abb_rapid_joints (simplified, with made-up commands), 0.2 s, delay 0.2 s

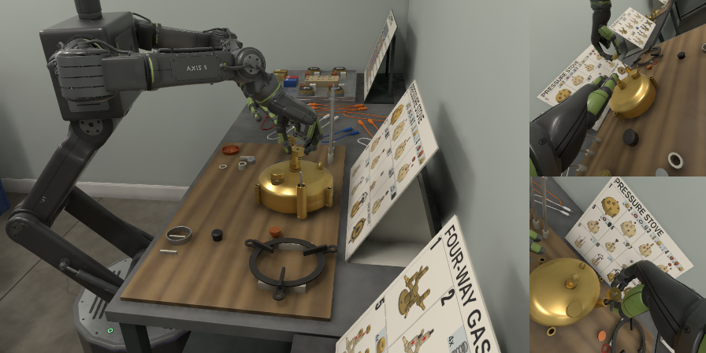R joints 115 66 -118 94 83 -51 28, 552 -376 185, 0 1 -100, 100 7 0, 23, tips 15 26 125, 24 64 126, 6 65 125, -10 44 56, -22 42 51. L joints 77 16 -87 97 52 -42 33, 478 -145 134, 14 -26 -96, -49 82 -30, 29, tips 55 -104 74, 27 -143 96, 4 -153 102, -18 -145 98, -40 -123 85. Torso joints 378. Base. Camera 492 -1297 601, -2 89 -46, 100 -1 -5
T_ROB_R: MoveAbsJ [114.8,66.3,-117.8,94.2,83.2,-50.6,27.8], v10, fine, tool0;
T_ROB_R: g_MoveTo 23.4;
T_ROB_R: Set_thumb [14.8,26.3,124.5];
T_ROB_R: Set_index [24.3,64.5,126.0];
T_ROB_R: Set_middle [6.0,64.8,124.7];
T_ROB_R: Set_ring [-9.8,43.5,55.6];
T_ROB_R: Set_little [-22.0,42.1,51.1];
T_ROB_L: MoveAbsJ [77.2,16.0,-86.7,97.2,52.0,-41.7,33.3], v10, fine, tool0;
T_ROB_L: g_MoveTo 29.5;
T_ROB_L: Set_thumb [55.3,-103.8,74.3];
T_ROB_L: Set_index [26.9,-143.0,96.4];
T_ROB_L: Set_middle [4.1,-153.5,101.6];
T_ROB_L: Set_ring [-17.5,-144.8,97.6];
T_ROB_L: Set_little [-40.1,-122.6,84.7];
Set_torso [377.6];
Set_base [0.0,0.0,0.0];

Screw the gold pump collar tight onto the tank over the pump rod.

T_ROB_R: MoveAbsJ [110.6,67.2,-117.6,89.4,88.7,-45.6,15.9], v100, fine, tool0;
T_ROB_R: g_MoveTo 8.4;
T_ROB_R: Set_thumb [17.2,45.1,119.5];
T_ROB_R: Set_index [22.3,53.2,122.7];
T_ROB_R: Set_middle [6.0,58.2,122.1];
T_ROB_R: Set_ring [-9.9,43.7,55.4];
T_ROB_R: Set_little [-21.6,42.0,51.1];
T_ROB_L: MoveAbsJ [70.2,12.2,-91.1,89.6,46.4,-31.9,29.8], v200, fine, tool0;
T_ROB_L: g_MoveTo 29.6;
T_ROB_L: Set_thumb [55.0,-104.2,74.4];
T_ROB_L: Set_middle [3.9,-153.2,101.7];
T_ROB_L: Set_ring [-17.6,-145.0,97.1];
T_ROB_L: Set_little [-40.1,-122.6,84.6];
Set_torso [378.8];
Set_base [-0.1,-0.1,0.0];
